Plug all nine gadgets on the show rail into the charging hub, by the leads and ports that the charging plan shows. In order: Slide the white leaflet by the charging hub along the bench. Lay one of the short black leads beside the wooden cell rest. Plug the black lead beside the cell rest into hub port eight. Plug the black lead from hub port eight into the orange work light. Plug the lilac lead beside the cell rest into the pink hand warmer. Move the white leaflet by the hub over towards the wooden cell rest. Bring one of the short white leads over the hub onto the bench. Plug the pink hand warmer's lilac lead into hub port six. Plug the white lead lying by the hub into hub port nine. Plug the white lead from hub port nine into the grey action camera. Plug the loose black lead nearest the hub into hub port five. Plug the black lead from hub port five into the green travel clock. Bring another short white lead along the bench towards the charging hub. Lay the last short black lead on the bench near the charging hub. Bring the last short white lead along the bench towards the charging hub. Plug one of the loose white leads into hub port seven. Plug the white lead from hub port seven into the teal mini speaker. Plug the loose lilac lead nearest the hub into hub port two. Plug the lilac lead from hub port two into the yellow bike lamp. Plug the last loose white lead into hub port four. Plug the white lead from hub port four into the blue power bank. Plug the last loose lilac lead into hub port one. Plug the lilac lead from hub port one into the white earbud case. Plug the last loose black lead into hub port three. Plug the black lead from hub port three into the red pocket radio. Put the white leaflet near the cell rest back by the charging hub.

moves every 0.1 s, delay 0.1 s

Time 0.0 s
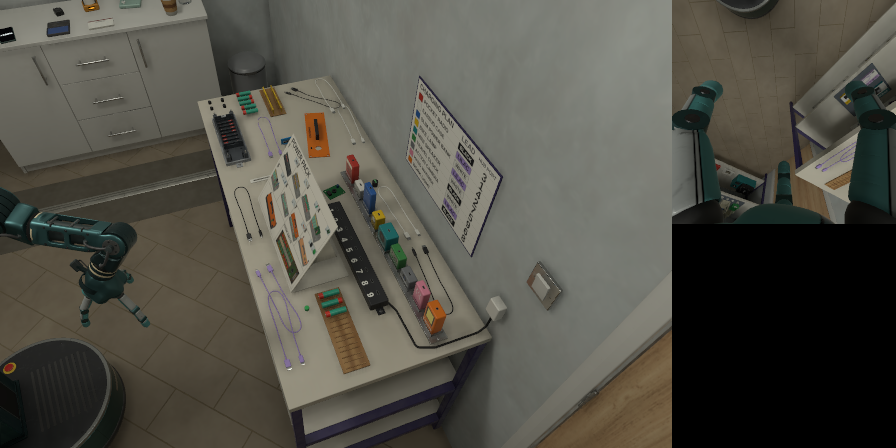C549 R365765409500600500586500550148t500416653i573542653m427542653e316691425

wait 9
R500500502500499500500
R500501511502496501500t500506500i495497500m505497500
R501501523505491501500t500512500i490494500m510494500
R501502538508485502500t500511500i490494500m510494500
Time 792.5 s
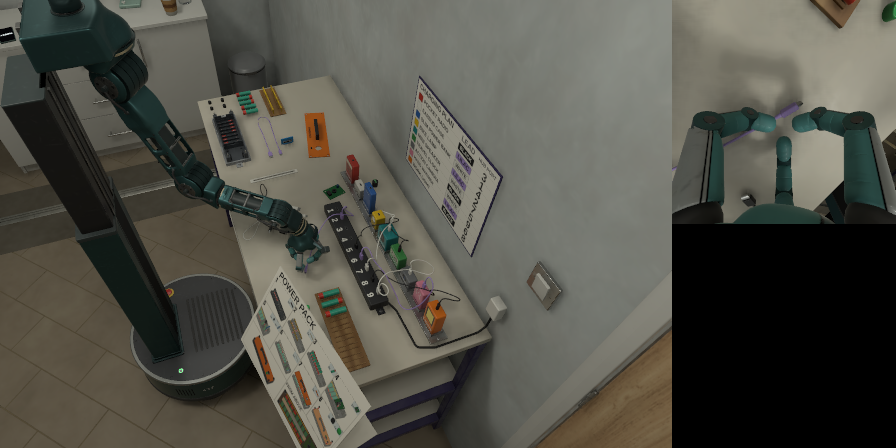C549 R475817479497599483406492466022t500481637i517510636m483510636e398745503

hold
R501504501
R501507502500499500500
R500507502
R500504501
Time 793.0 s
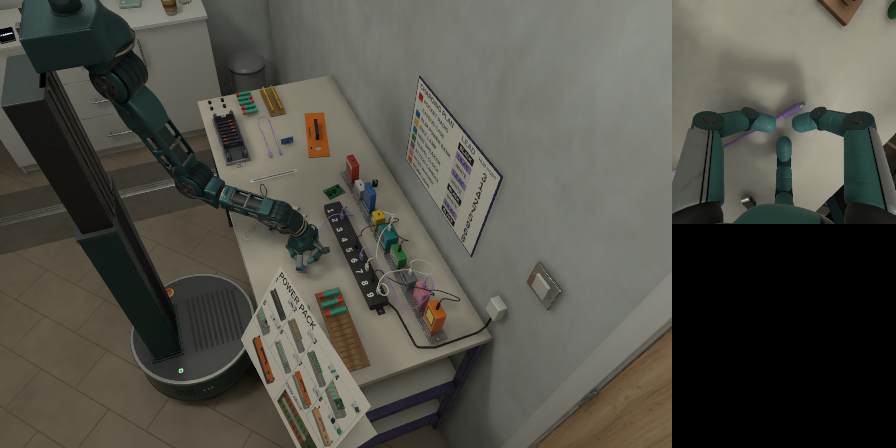C549 R475818480497599483407492465022t500481637i517510636m483510636e398745503

R502502500
R503501500
R504501499
R505501499t500499501
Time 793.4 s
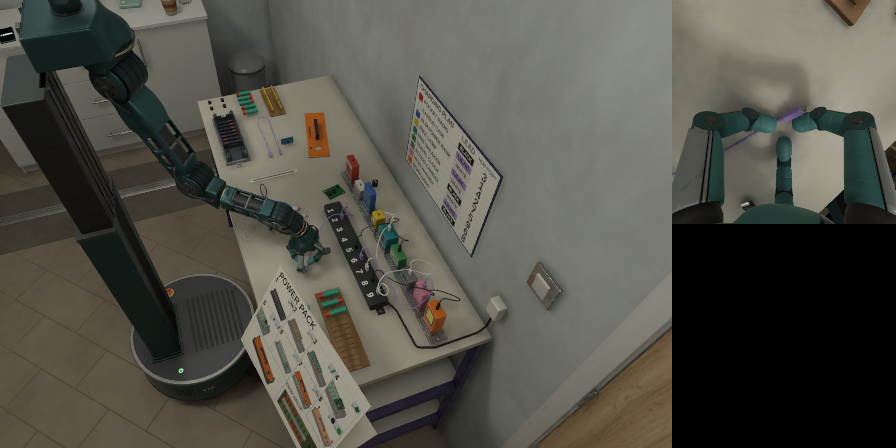C549 R475819480498598483407492465021t500482636i517510636m483510636e399744502

R506500499
R505500500t500498501
R504501500t500498501
R504502500t500498501
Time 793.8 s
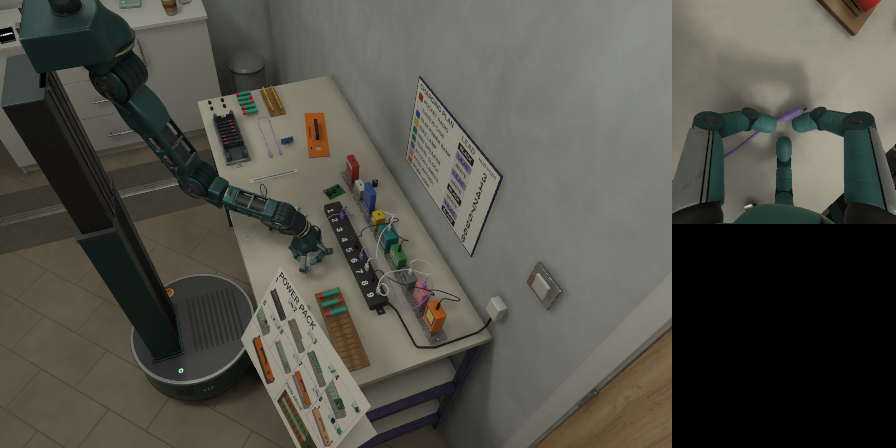C549 R478819480498599483407492465021t500481636i517510636m483510636e402743502

R505502499
R504502499t500497502
R502503499
R501504500t500497503
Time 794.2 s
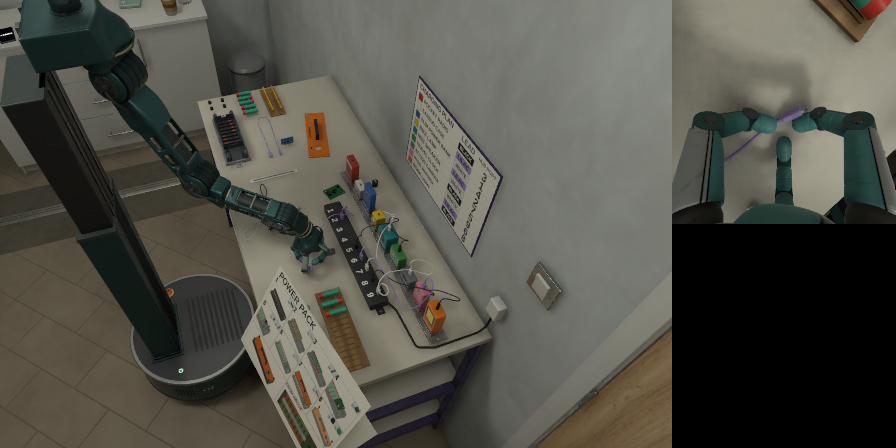C549 R479819479498599483407492465021t500482635i517510636m483510636e404742501

R501504500
Rt500496504m500500501
Rt500495505
Rt500494505
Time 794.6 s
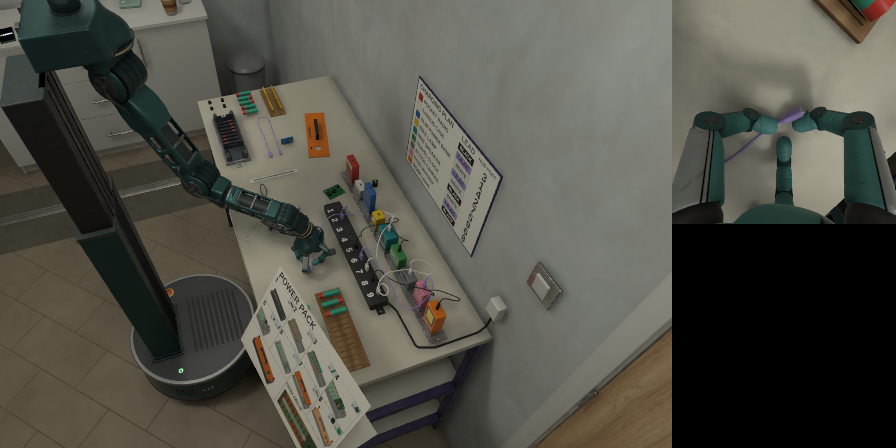C549 R479820479498599483407492465020t500483635i517510636m484510636e404742501

hold
Rt500493505
Rt500493506
R500501499t500492506
R500498500
R501496500
R501495500t500494504
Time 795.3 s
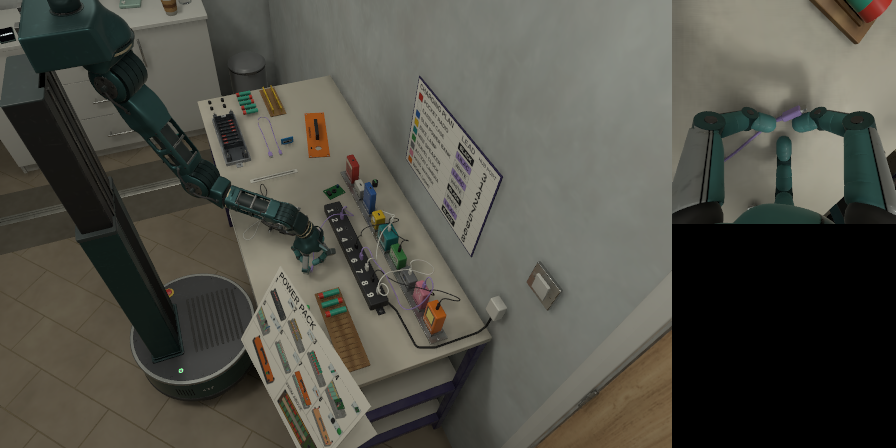C549 R479819479498599483407492465022t500480637i517510636m483510637e404742501

R501496500
R501497500t500500501
Rt500505497
Rt500506496
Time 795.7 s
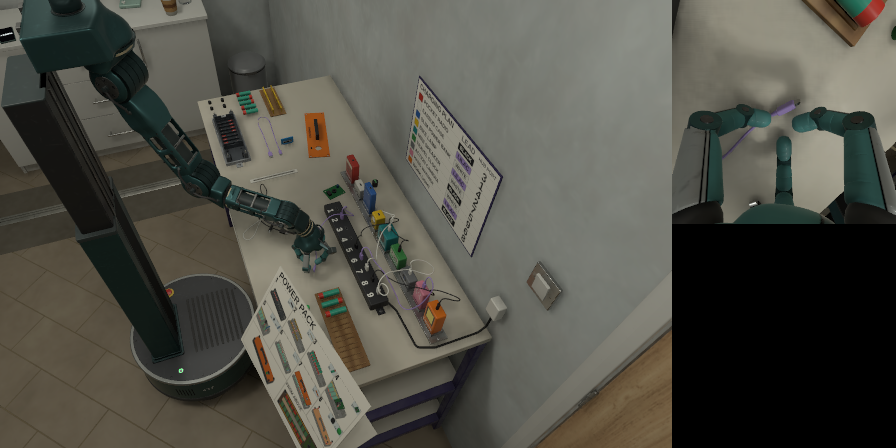C549 R480817479498599483407492465026t500475641i517510636m483510637e403743501

hold
Rt500502498
hold
hold
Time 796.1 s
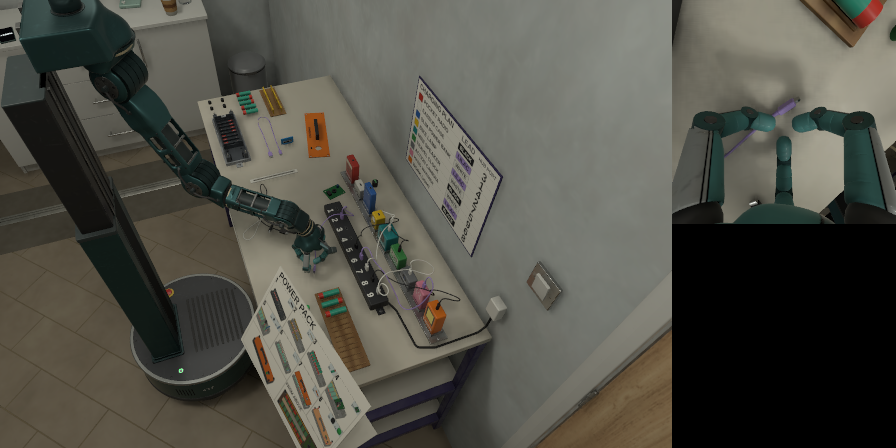C549 R480817479498599483407492465022t500480637i517510636m483510637e404742501

R507500500500498500500
R514500501500496500500
R515500501
R510501500
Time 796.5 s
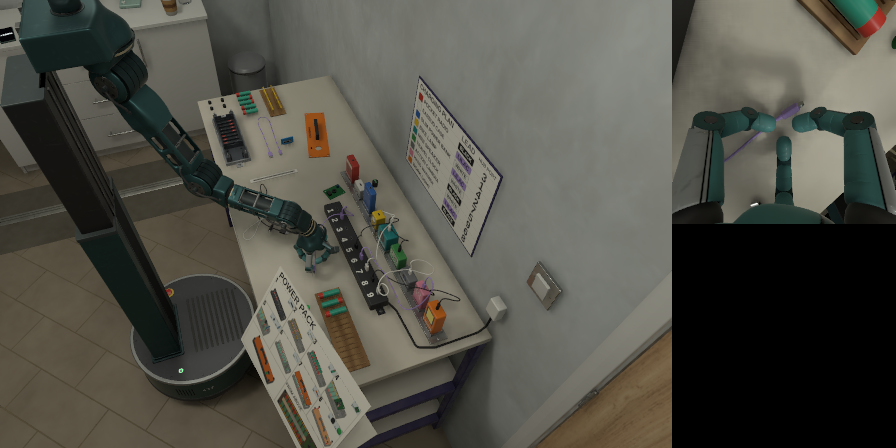C549 R483817479498598483408492462022t500481636i517510636m483510637e407741501

R506502499
R503502499
R500503500
R499503500
